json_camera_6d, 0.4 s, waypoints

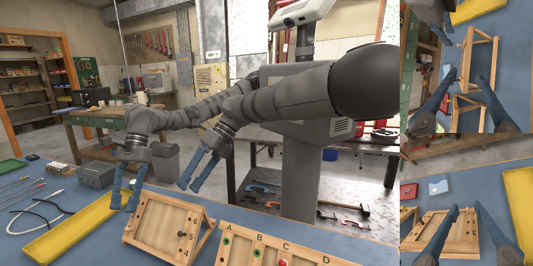R -206 196 558, -12 96 -27, -90 2 44, 40. L -29 145 579, -55 84 -3, 48 35 81, 50. Camera 464, -8 -95 -30
{"right": {"position": [-0.206, 0.196, 0.558], "rotation": [-0.428, -0.292, -0.856, -0.896, 0.016, 0.443], "gripper": 0.040}, "left": {"position": [-0.029, 0.145, 0.579], "rotation": [-0.684, -0.427, 0.592, 0.481, 0.346, 0.805], "gripper": 0.050}}

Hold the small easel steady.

{"right": {"position": [-0.207, 0.196, 0.559], "rotation": [-0.428, -0.292, -0.855, -0.896, 0.016, 0.443], "gripper": 0.040}, "left": {"position": [-0.059, 0.193, 0.578], "rotation": [-0.679, -0.427, 0.597, 0.486, 0.348, 0.802], "gripper": 0.050}}
